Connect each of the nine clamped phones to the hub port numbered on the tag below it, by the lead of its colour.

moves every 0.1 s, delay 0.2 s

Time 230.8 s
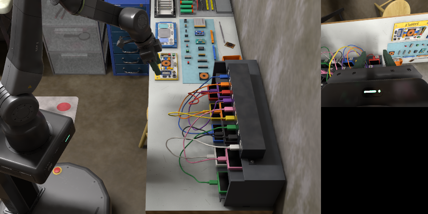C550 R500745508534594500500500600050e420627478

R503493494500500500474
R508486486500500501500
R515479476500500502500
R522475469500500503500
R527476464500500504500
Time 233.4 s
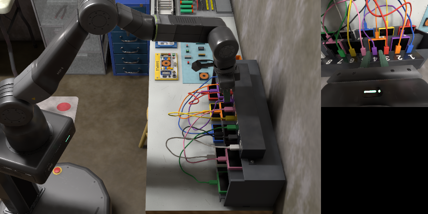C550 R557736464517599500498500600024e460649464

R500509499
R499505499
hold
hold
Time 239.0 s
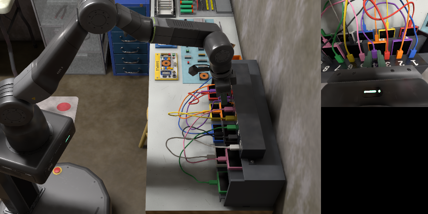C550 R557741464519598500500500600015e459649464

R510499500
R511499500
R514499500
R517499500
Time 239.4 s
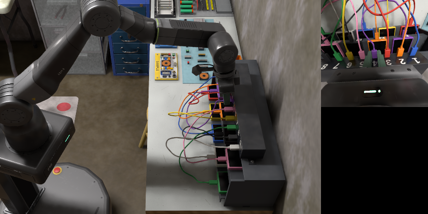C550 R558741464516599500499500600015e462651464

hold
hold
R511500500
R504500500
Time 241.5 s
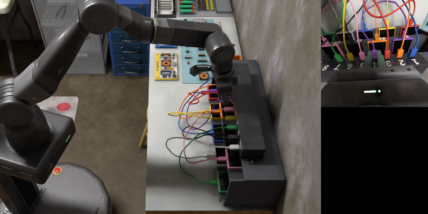C550 R556741464520598500500500600015e459648464

R498499500
hold
R499499499
hold
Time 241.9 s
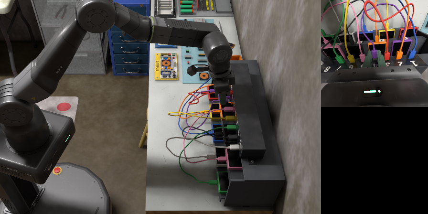C550 R555741464519598500500500600015e458647464

R501499499
R503499499
R504499500
R504499500
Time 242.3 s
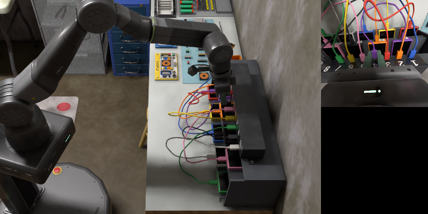C550 R556741464519598500500500600015e459648464

R506499500
R509499499
R510499499
R511499499
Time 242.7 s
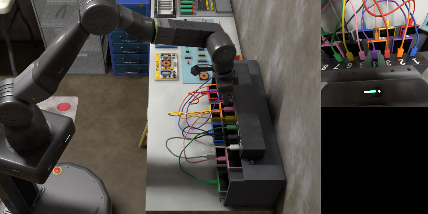C550 R558741464518598500500500600015e461650464

R514499500
R517499500
hold
hold
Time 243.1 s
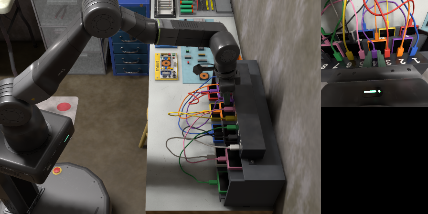C550 R558741464515599500500500600015e463653464

R511500500
R505500499
R501500499
R498499499
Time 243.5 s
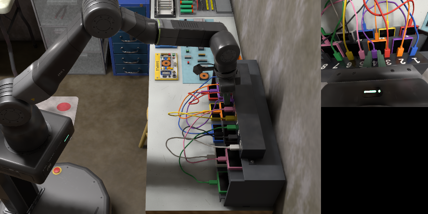C550 R558741464517598500500500600015e462651464

hold
hold
R499499499500500499510
R499499499500500499507
hold
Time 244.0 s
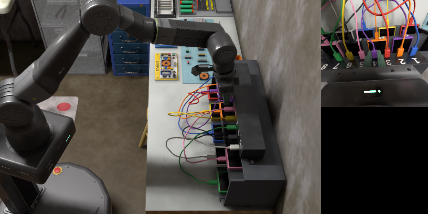C550 R558741464519598500500500600015e460649464

hold
hold
hold
hold
R496491500
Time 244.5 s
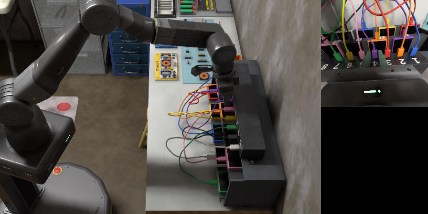C550 R558741464520598500500500600022e460649464

R491482500
R481475500500500499500
R471472501500500498528
R461474503500500497500
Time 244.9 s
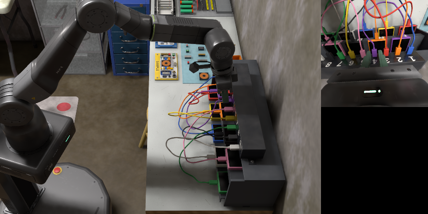C550 R553733464521598500500500600022e455644463

R455480504500500497500
R453487504500500498500
R452491504500500498500
R451494506500500498500
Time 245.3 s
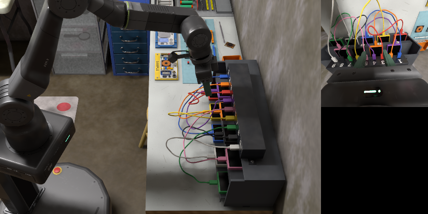C550 R536726466524597500500500600050e437632462

R450496506500500498500
R451499506501500498500
R452500506501500498500
R457501505500500498500
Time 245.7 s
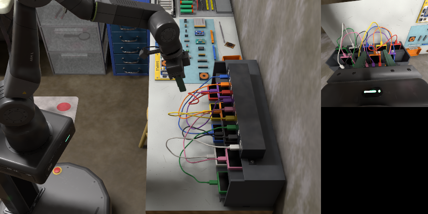C550 R512725470529596500500500600050e418623460

R464501504500500498500
R475501503
R484501502
R492501501500500500500
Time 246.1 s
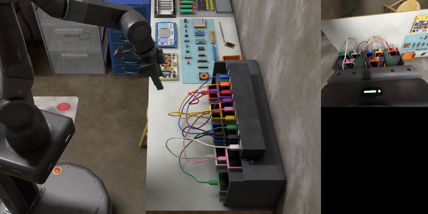C550 R499725471531595500500500600050e405619457

hold
hold
R500499499
R500499499
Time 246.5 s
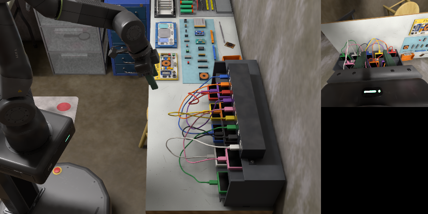C550 R497725472531595500500500600050e403619457

hold
R500500500
hold
R500500500
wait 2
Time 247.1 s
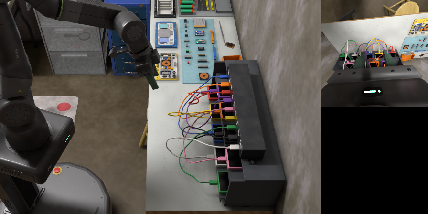C550 R498725472531595500500500600050e404619457

R509498502500500501474
R521497506
R535498510500500502500
R545497512500500503500
R551498512500500503500
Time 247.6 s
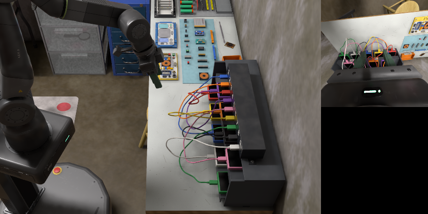C550 R507724475529596500500500600046e411621460

R553499511500500503500
R553501511500500503500
R553503510500500503500
R552507508500500503500
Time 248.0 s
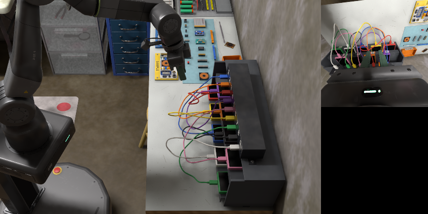C550 R527724479525597500500500600024e432630467

R550511507500500503500
R543518505500500502500
R534522503500500501500
R521522501501500501500
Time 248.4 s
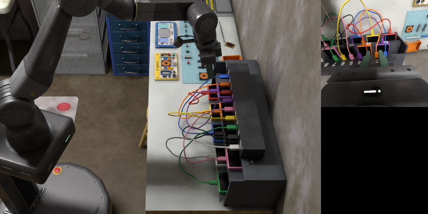C550 R552730483518598500500500600024e453645472

R510520501
R503515500
R499511499
R498505499
